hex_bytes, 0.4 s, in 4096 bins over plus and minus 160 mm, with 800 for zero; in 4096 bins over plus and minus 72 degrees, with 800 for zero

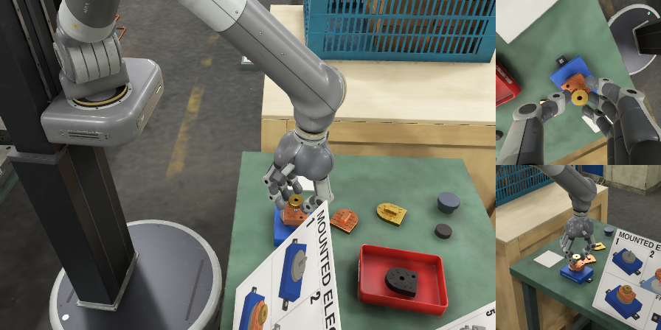R 94 666 645, -6 100 6, -76 -9 65, 26, tips 0 -24 176, 30 19 177, 0 26 179, -30 18 176. Base. Camera 1586, -1 66 75, 100 2 0

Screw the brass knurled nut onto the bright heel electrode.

7FF7F7822800800800ECF800800800800800800800800800800800800800800800
